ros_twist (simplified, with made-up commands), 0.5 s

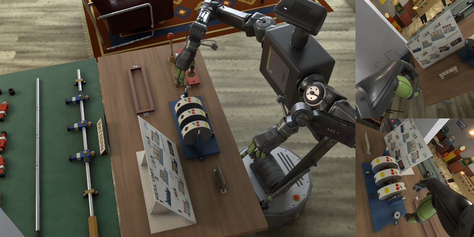R 438 -207 1077, 4 -3 -100, 84 54 2, 72, tips 15 3 124, 24 90 125, 6 90 125, -10 40 66, -21 39 60. L 366 348 1176, 7 -1 -100, -100 6 -7, 27, tips 15 -25 125, 24 -67 126, 6 -68 126, -10 -40 67, -21 -39 59. Base. Camera 884 1036 2392, -19 -60 -77, -94 35 -4

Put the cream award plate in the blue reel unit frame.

right_twist: {linear: {x: -0.071, y: -0.215, z: -0.059}, angular: {x: 0.05, y: 0.06, z: -0.51}}
right_gripper: {position: 0.072}
right_thumb: {thumb_x: 0.000, thumb_y: 0.000, thumb_z: 0.000}
right_index: {index_x: 0.000, index_y: 0.000, index_z: 0.000}
right_middle: {middle_x: 0.000, middle_y: 0.000, middle_z: 0.000}
right_ring: {ring_x: 0.000, ring_y: 0.000, ring_z: 0.000}
right_little: {little_x: 0.000, little_y: 0.000, little_z: 0.000}
left_twist: {linear: {x: 0.078, y: -0.064, z: -0.135}, angular: {x: 0.00, y: -0.08, z: -0.05}}
left_gripper: {position: 0.024}
left_thumb: {thumb_x: 0.000, thumb_y: -0.001, thumb_z: 0.000}
left_index: {index_x: 0.000, index_y: 0.002, index_z: 0.000}
left_middle: {middle_x: 0.000, middle_y: 0.000, middle_z: 0.000}
left_ring: {ring_x: 0.000, ring_y: 0.000, ring_z: 0.000}
left_little: {little_x: 0.001, little_y: -0.003, little_z: -0.001}
cmd_vel: {linear: {x: 0.000, y: 0.000}, angular: {z: 0.000}}
